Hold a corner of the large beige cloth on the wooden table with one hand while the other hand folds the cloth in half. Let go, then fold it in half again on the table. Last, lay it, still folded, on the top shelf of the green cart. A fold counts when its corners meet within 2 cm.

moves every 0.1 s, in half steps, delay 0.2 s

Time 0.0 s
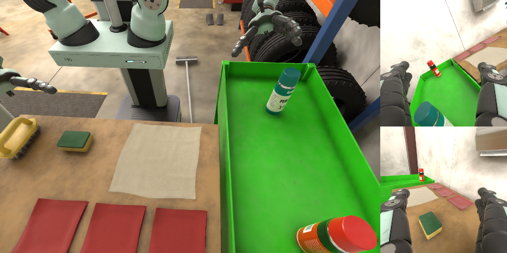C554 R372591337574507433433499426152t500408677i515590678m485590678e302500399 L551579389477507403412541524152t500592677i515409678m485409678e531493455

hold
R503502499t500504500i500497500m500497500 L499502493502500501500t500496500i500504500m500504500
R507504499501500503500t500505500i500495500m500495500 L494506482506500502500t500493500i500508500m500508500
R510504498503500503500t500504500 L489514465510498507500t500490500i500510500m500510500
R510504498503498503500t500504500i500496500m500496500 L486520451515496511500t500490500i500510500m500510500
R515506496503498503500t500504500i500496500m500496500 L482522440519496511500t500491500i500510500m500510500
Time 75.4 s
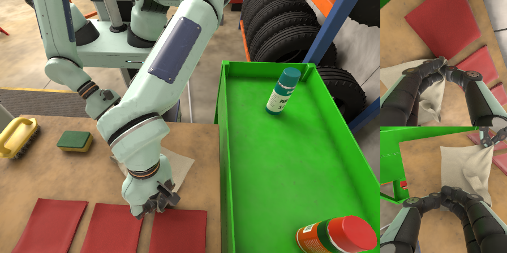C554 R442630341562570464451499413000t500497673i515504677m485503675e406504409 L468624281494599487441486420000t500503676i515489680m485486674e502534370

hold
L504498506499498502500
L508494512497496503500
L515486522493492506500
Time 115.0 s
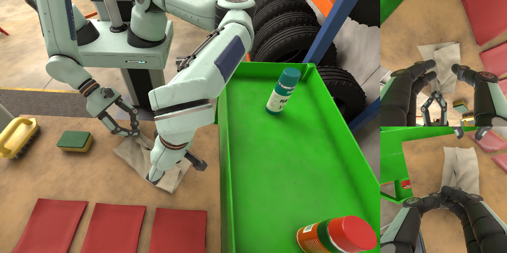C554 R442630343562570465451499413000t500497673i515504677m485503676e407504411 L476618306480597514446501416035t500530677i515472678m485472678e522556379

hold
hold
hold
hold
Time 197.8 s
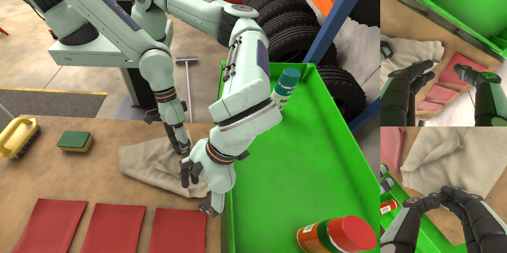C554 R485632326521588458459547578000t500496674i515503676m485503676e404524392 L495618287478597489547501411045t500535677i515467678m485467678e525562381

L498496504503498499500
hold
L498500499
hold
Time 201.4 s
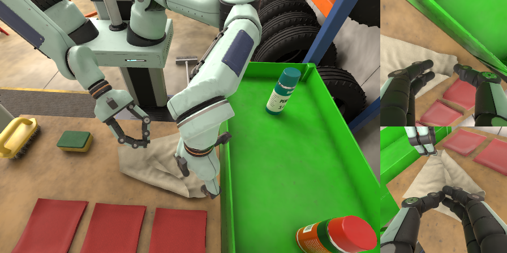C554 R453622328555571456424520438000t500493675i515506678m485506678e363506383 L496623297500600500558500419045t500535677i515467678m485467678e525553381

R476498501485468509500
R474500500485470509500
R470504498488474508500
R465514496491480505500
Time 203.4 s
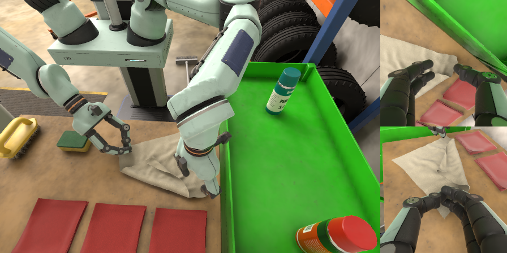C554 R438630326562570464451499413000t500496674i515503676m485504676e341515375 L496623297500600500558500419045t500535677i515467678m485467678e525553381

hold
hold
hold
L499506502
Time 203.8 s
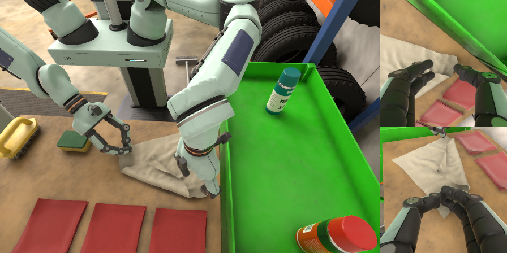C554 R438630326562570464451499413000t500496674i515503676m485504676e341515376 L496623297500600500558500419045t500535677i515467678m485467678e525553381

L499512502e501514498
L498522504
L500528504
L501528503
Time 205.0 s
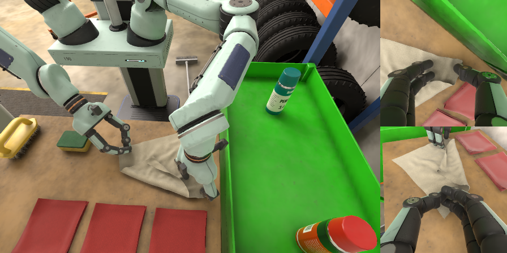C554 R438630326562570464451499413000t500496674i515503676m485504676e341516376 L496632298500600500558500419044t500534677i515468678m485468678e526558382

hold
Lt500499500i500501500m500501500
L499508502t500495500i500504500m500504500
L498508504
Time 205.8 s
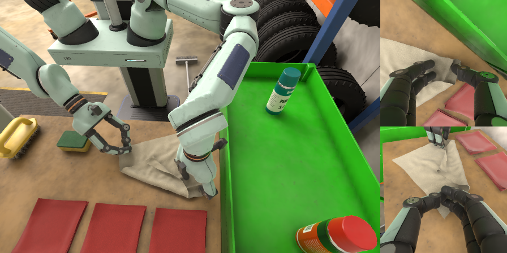C554 R438630326562570464451499413000t500496674i515503676m485504676e341515376 L496632299500600500558500419034t500529676i515472677m485472678e526559382

L496506505t500496501i500503501m500504501
L495508507t500496500i500504500m500504500
L497508507t500495500i500505500m500505500
L497508507t500495500i500504500m500505500
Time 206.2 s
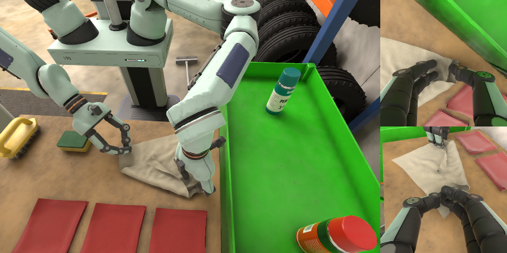C554 R438630326562570464451499413000t500496674i515503676m485504676e341515375 L495632300500600499558500419024t500524677i515476678m485477678e527559383

L498508506t500496500i500504500m500504500
L498508506t500496500i500504500m500505500
L498506506t500496500i500504500m500504500
L497506507t500496501i500504501m500504501
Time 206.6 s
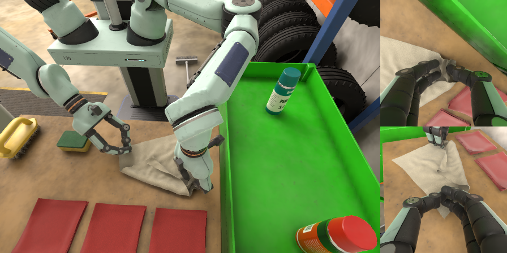C554 R438630326562570464451499413000t500496674i515503676m485504676e341515375 L494632301500600499558500419013t500518676i515482677m485483678e527559383

L497506507t500497501i500504501m500504501
L498506506t500496500i500504500m500504500
L498508504t500495500i500505500m500505500
Lt500496500i500505500m500505500
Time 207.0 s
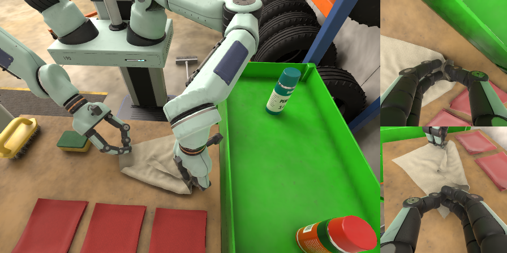C554 R438630326562570464451499413000t500496674i515503676m485504676e341515375 L493632302500600499558500419003t500513676i515487678m485488678e528558384

Lt500496500m500505500
Lt500501500i500505500m500506500
Li500506500m500501500
Li500506499m500501499
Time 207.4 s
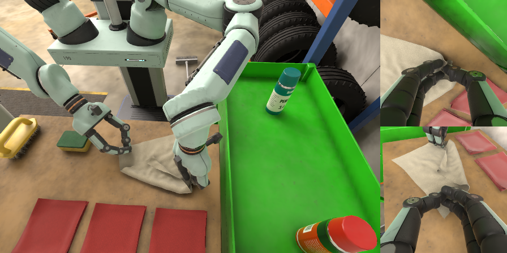C554 R438630326562570464451499413000t500496674i515503676m485504676e341515375 L493631303500600500558500419000t500510677i515491679m485492679e528558384

Lt500489495i500507496m500508496
Lt500478490i500514492m500516492
Lt500470483i500521488m500523488
Lt500471484
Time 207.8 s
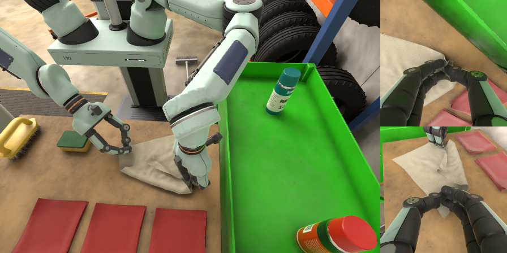C554 R438630326562570464451499413000t500496674i515503676m485503676e341515375 L493632303500600500558500419000t500512677i515493678m485493678e528558384

hold
hold
hold
hold
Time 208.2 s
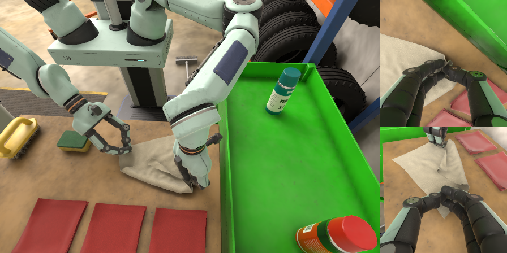C554 R438630326562570464451499413000t500496674i515503676m485503676e341515375 L493632302500600500558500419000t500510676i515493678m485494678e528558384

hold
hold
hold
hold
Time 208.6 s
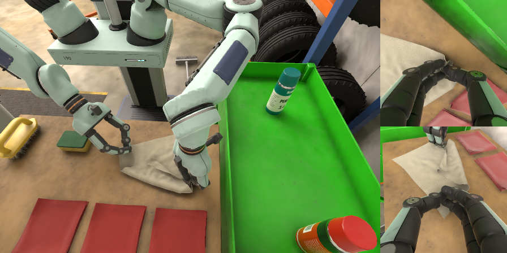C554 R438630326562570464451499413000t500496674i515503676m485503676e341515375 L493632302500600500558500419000t500510676i515493678m485494678e528558384

hold
hold
hold
hold
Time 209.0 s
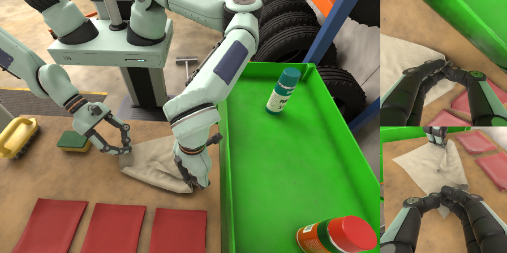C554 R438630326562570464451499413000t500496674i515503676m485503676e341515375 L493632302500600500558500419000t500510676i515493678m485494678e528558384

hold
hold
hold
hold
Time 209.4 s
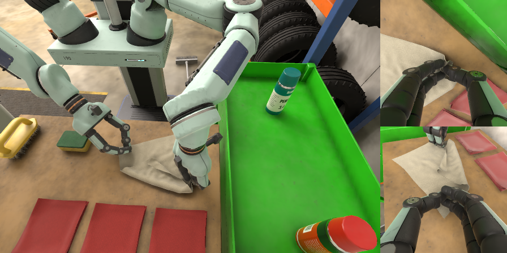C554 R438630326562570464451499413000t500496674i515503676m485503676e341515375 L493632302500600500558500419000t500510676i515493678m485494678e528558384

hold
hold
hold
hold
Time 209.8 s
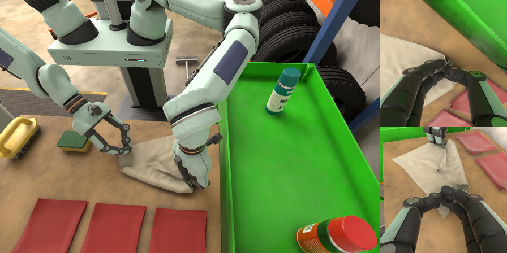C554 R438630326562570464451499413000t500496674i515503676m485503676e341515375 L493632302500600500558500419000t500510676i515493678m485494678e528558384

hold
hold
hold
hold
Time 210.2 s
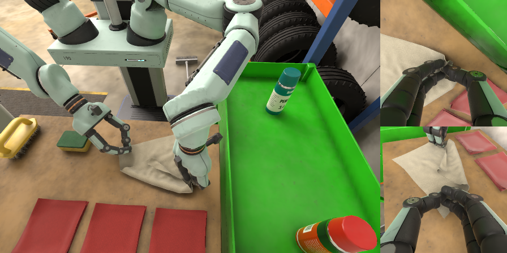C554 R438630326562570464451499413000t500496674i515503676m485503676e341515375 L493632302500600500558500419000t500510676i515493678m485494678e528558384

hold
hold
hold
L499506502
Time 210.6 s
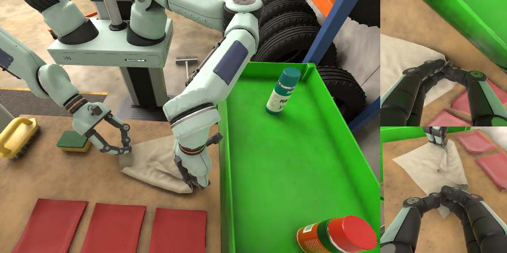C554 R438630326562570464451499413000t500496674i515503676m485503676e341515375 L493632302500600500558500419000t500510676i515493678m485494678e528558384

L498502504501504498500
L499496506499506497500
L501484509494508498500
L499474513493512497500
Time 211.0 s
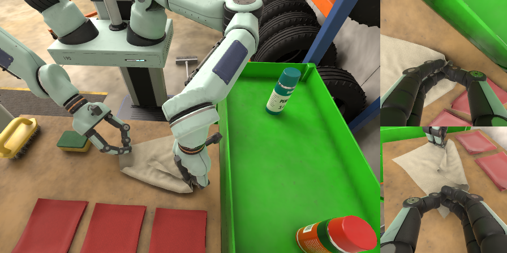C554 R438630326562570464451499413000t500496674i515503676m485503676e341515375 L493632303501600500557499418000t500510676i515493678m485494678e528558384

L497468518493516497500e519484521
L497468523492518494500e522488525
L499470528492520494500
L497474532489522495500
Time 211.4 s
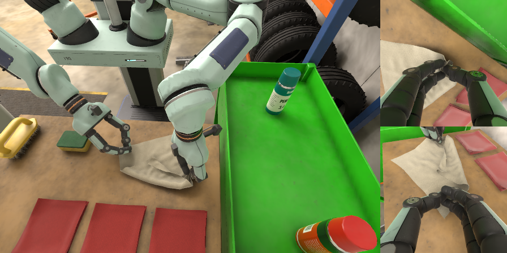C554 R438630326562570464451499413000t500496674i515503676m485503676e341515376 L493627305502600495550494414000t500510676i515493678m485494678e532555388

L495478537489524495500
L493484541489526495500e532500542
L493490541488526497500e533510545
L494496539490526498500e530518541
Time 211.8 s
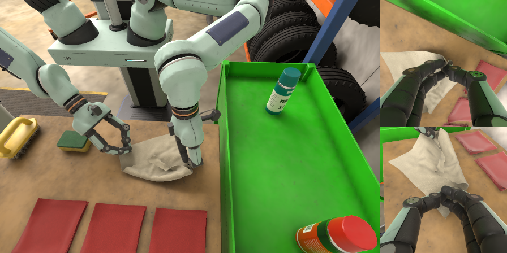C554 R438630326562570464451499413000t500496674i515503676m485503676e341515376 L492621313506599485533484407000t500510676i515493678m485494678e538552395

L496498531492520499500
L496500520494512499500
L498502510498506499500
hold
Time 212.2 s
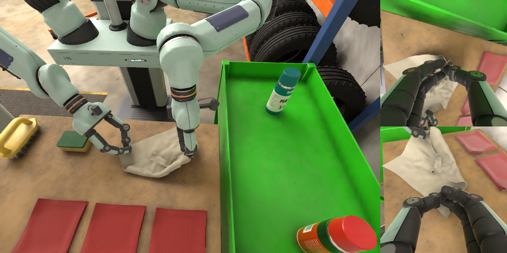C554 R438630326562570464451499413000t500496674i515503676m485503676e341515376 L491619320504597477518477404000t500510676i515493678m485494678e544555404

hold
hold
hold
hold
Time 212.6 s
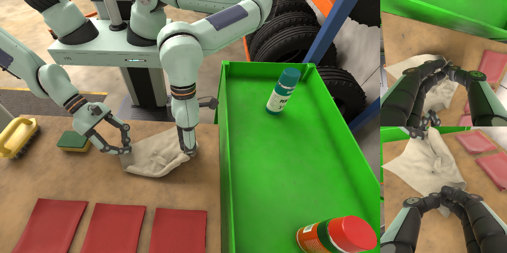C554 R438630326562570464451499413000t500496674i515503676m485503676e341515376 L490620321504597476516476404000t500510676i515493678m485494678e545555405

hold
hold
hold
hold
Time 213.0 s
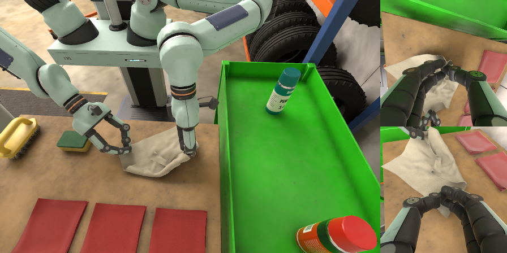C554 R438630326562570464451499413000t500496674i515503676m485503676e341515376 L490620321504597476516476404000t500510676i515493678m485494678e545555405

hold
hold
hold
hold
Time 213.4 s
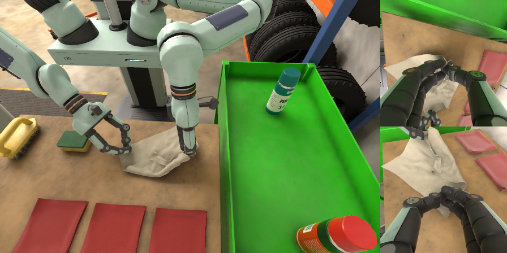C554 R438630326562570464451499413000t500496674i515503676m485503676e341515376 L490620321504597476516476404000t500510676i515493678m485494678e545555405

hold
hold
hold
hold
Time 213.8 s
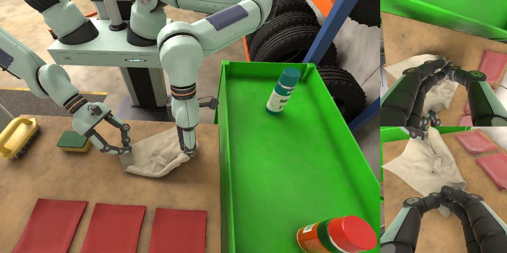C554 R438630326562570464451499413000t500496674i515503676m485503676e341515376 L490620321504597476516476404000t500510676i515493678m485494678e545555405

hold
hold
hold
hold
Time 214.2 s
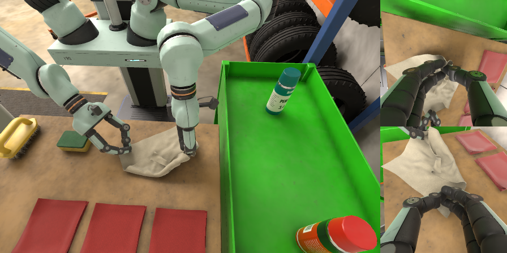C554 R438630326562570464451499413000t500496674i515503676m485503676e341515376 L490620321504597476516476404000t500510676i515493678m485494678e545555405

hold
hold
hold
hold
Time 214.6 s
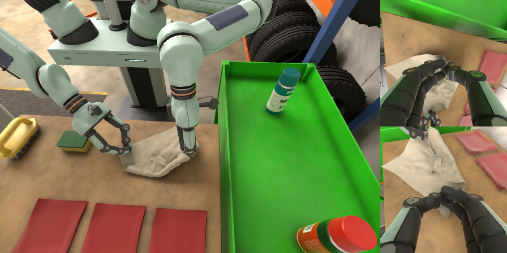C554 R438630326562570464451499413000t500496674i515503676m485503676e341515376 L490620321504597476516476404000t500510676i515493678m485494678e545555405

hold
hold
hold
hold
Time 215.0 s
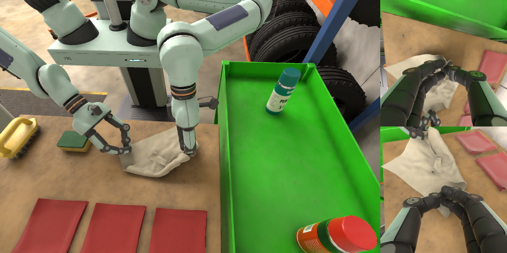C554 R438630326562570464451499413000t500496674i515503676m485503676e341515376 L490620321504597476516476404000t500510676i515493678m485494678e545555405

hold
hold
hold
L500500496
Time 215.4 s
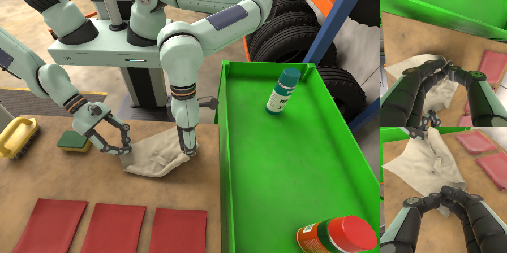C554 R438630326562570464451499413000t500496674i515503676m485503676e341515376 L490620321504597476516476404000t500510676i515493678m485494678e545555405

L501500487500498500500
L502498479500496500500
L504496471500494500500e487504479
L503496467500494500500
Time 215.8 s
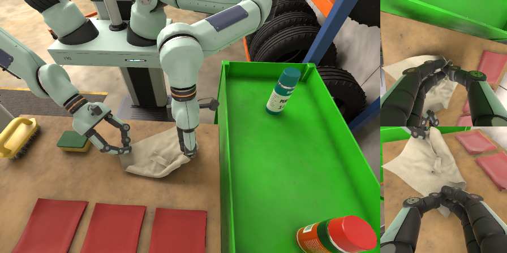C554 R438630326562570464451499413000t500496674i515503676m485503676e341515376 L491620319504597476517476404000t500510676i515493678m485494678e544555405

L502498464500494500500
L503496462498494499500
L503496462498494499500
L502496464500494500500e483506478
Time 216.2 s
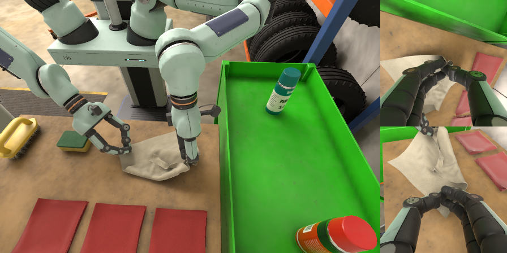C554 R438630326562570464451499413000t500496674i515503676m485503676e341515375 L491619312505597477521476405000t500510676i515493678m485494678e541555400

L503496467500494500500
R499504506 L502498475
R500496511 L503498484498498499500
R506482516
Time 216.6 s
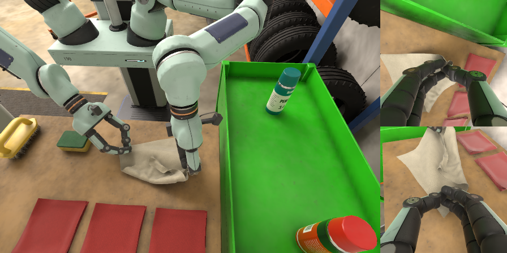C554 R438630326562570464451499413000t500496674i515503676m485503676e341515376 L492618305506597477525476406000t500510676i515493678m485494678e537555395

R519468517 L501500498
R541472522
R564482528 L500500500
R583492529
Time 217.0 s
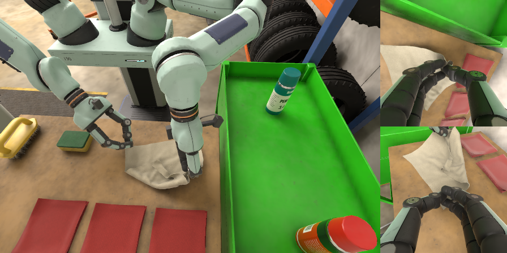C554 R439626329562571465451500413000t500496674i515503676m485503676e342512378 L492618303506597477525476406000t500510676i515493678m485494678e537555394

R594496529t500513493i500489495m500489495
R596498530t500508496i500493497m500494497
R596496530t500503498i500497499m500497499
R591498530t500499500i500501500m500501500
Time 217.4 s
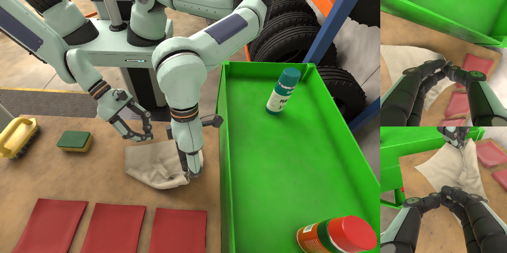C554 R456624335562571465451500413000t500496674i515504677m485503676e358509380 L492618303506597477525476406000t500510676i515493678m485494678e537555394

R586498528t500497501i500502501m500503501
R565498521t500498500i500502500
R544498514
R521500507
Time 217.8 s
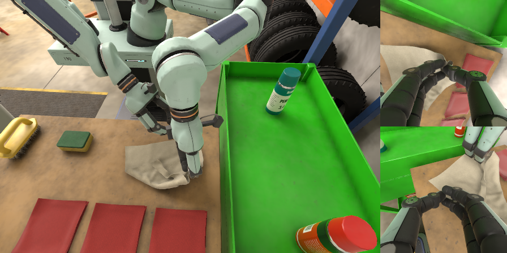C554 R477624342562571465451500413000t500493675i515505678m485505677e377508385 L492618303506597477525476406000t500510676i515493678m485494678e537555394

hold
hold
hold
R505500498499500497500i500499500
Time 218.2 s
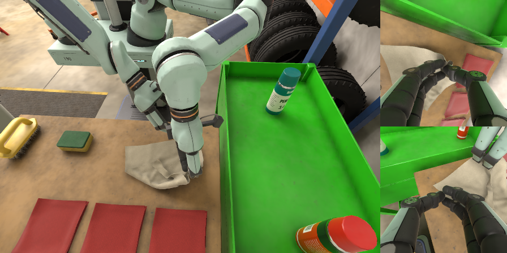C554 R481624343561571465451500413000t500492675i515506677m485506677e383508388 L492618303506597477525476406000t500510676i515493678m485494678e537555394

R512502492496500494500m500499500
R522508483494500489500
R531510478491500485500t500501500
R535512478492500483500i500499500
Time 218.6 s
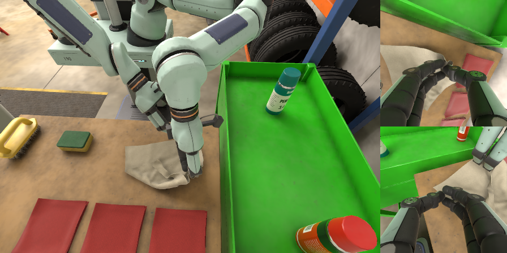C554 R483624342563568464451500413000t500492675i515506677m485506678e382510387 L492618303506597477525476406000t500510676i515493678m485494678e537555394

R532512481491500485500
R522514485494500489500t500501500
R512516492497500492500
R506518496 L502498501
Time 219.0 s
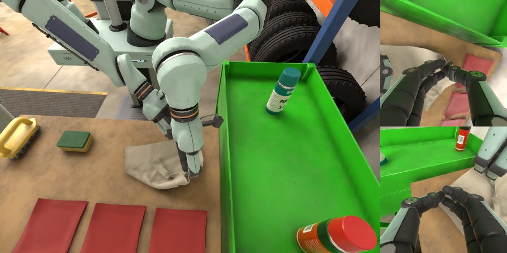C554 R489626338569560461451500413000t500492675i515506678m485506678e380521380 L492618303506597477525476406000t500510676i515493678m485494678e537555394

R502520501i500498499 L507494503499502502500
R500514500t500502500m500498499 L514488508497504503500
R497510501 L519482511493506506500
R499510502t500511495i500491496m500492496 L523480512493508506500e526512535
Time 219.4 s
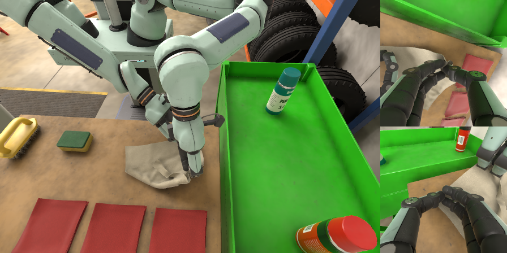C554 R491630337571557460451500413000t500492675i515506678m485505677e380527377 L493617304505597476525475406000t500510676i515493678m485494678e537555394

Rt500520489i500484492m500484492 L524482515493510506500e527520538
Rt500525485i500480489m500480490 L519486517491510507500
Rt500523486i500481490 L515488522490512509500
L508494527490512509500
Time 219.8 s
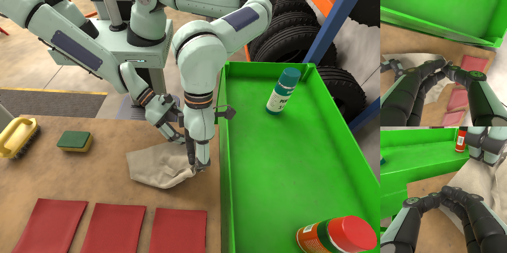C554 R491630336571557459451500413000t500495675i515504677m485505676e380528376 L497614306501596471521472406000t500510676i515493678m485494678e542557401

L502498531488514508500
L497502533488514508500e523544549
Re507498503 L497502532491512507500
L496502524493510506500
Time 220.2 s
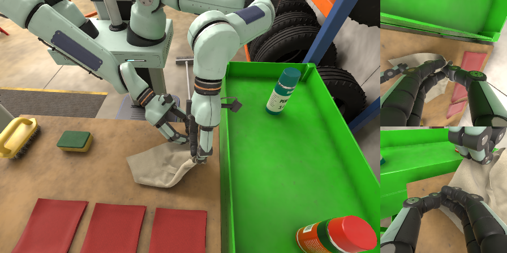C554 R491630336571557459451500413000t500496674i515504677m485504676e380528376 L499612312491592463513464408000t500510676i515493678m485494678e548563412

Rt500522487 L497502516494506504500
L499500506497504503500
hold
hold
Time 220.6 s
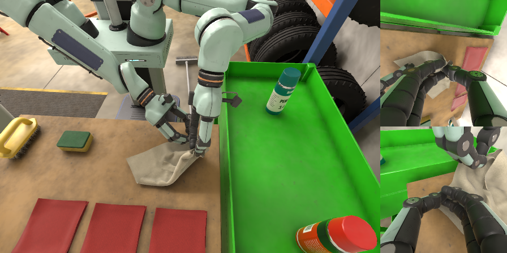C554 R491630336571557459451500413000t500496674i515504677m485504676e380527377 L498612317486590459509459409000t500510676i515493678m485494678e551570420

hold
hold
hold
hold
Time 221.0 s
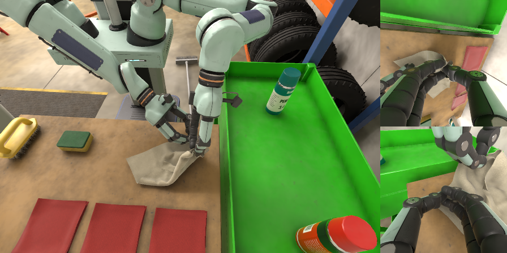C554 R491630336571557459451500413000t500496674i515504677m485504676e380527377 L498612317485590459508459409000t500510676i515493678m485494678e552570420

hold
hold
hold
hold
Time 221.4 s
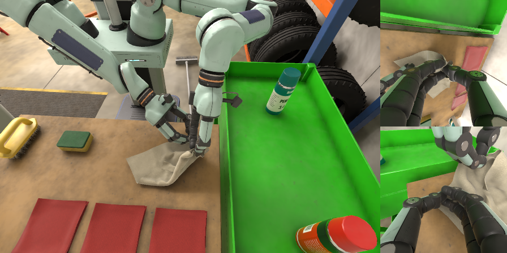C554 R491630336571557459451500413000t500496674i515504677m485504676e380527377 L498612317485590459508460409000t500510676i515493678m485494678e552570420

hold
hold
hold
hold
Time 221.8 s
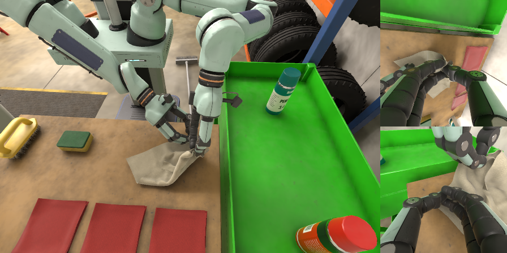C554 R491630336571557459451500413000t500496674i515504677m485504676e380527377 L498612317485590459508460409000t500510676i515493678m485494678e552570420

hold
hold
hold
hold
